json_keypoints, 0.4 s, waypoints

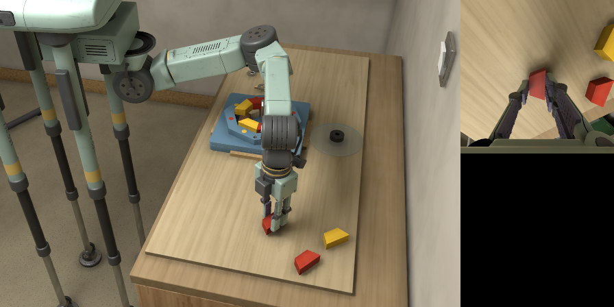R 627 -363 908, 1 0 -100, 72 -69 0, 29. Base. Camera 616 -1156 1771, -8 76 -65, 99 11 0
{"arm": {"points": [626.6, -363.1, 1028.3, 609.7, -346.0, 908.2, 644.8, -379.6, 908.3]}, "base": [0.0, 0.0, 0.000]}

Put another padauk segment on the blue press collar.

{"arm": {"points": [630.9, -227.4, 1077.2, 612.2, -219.0, 957.2, 649.7, -234.9, 957.1]}, "base": [-0.2, 0.0, 0.000]}
